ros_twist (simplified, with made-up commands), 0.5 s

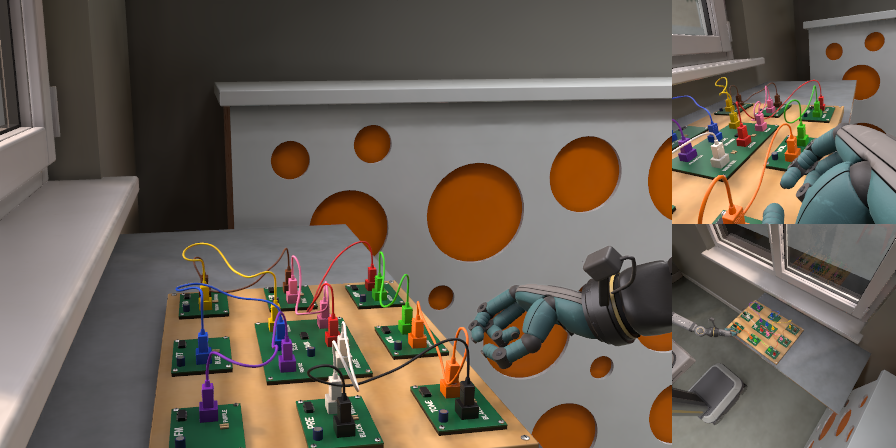R 480 -139 859, 79 -8 -61, 0 -99 12, 8, tips 15 25 91, 15 54 92, 5 37 62. Base. Camera 734 496 1133, -18 -96 -22, -98 18 -1

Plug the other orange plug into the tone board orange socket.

twist: {linear: {x: -0.009, y: -0.049, z: -0.026}, angular: {x: 0.22, y: 0.61, z: -0.29}}
gripper: {position: 0.008}
thumb: {thumb_x: 0.000, thumb_y: 0.000, thumb_z: 0.000}
index: {index_x: 0.000, index_y: 0.000, index_z: 0.000}
middle: {middle_x: 0.000, middle_y: 0.000, middle_z: 0.000}
cmd_vel: {linear: {x: 0.000, y: 0.000}, angular: {z: 0.000}}
